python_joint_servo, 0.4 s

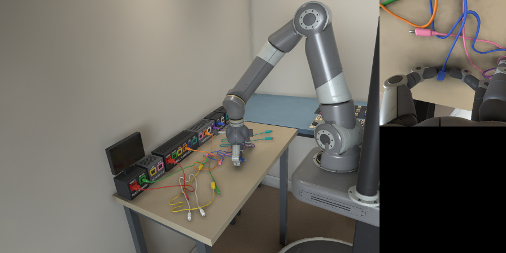R joints 23 11 31 132 -22 44 73, 437 35 4, 0 -1 -100, 36 -93 1, 26, tips 0 -26 158, 30 125 157, 0 23 160, -30 123 159. Torso joints 606. Base. Camera -143 940 653, 63 -67 -40, -76 -64 -13
arm.servo_j([0.409, 0.199, 0.544, 2.308, -0.388, 0.776, 1.271])
arm.gripper.move(0.026)
arm.move_thumb(0.000, -0.026, 0.158)
arm.move_index(0.030, 0.125, 0.157)
arm.move_middle(0.000, 0.023, 0.160)
arm.move_ring(-0.030, 0.123, 0.159)
torso.move(0.606)
base.move(0.000, 0.000, 0.000)

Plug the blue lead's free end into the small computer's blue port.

arm.servo_j([0.410, 0.198, 0.544, 2.311, -0.388, 0.771, 1.271])
arm.gripper.move(0.016)
arm.move_thumb(0.000, -0.021, 0.158)
arm.move_middle(0.000, 0.018, 0.160)
arm.move_ring(-0.030, 0.125, 0.157)
